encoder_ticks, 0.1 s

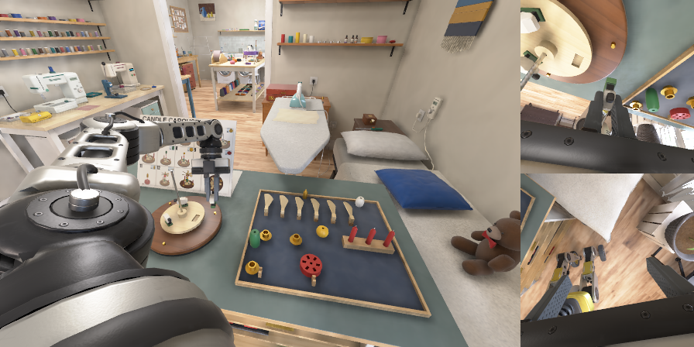R joints 161 65 -120 108 128 -115 44, 300 -320 454, 0 0 -100, 0 -100 0, 110. L joints 64 81 -80 62 111 -102 -148, 297 537 121, -33 -43 -84, 79 -61 0, 13. Torso joints 416. Base. Head 50 34. Camera 97 68 538, 53 63 -56, 77 -64 0
3880,2791,680,3279,3503,737,2547,110,2774,2971,1138,2757,3314,891,368,13,416,0,0,2048,2616,2434

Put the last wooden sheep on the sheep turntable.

3880,2791,680,3279,3504,737,2547,110,2759,2987,1132,2763,3268,878,248,0,416,0,0,2048,2615,2434
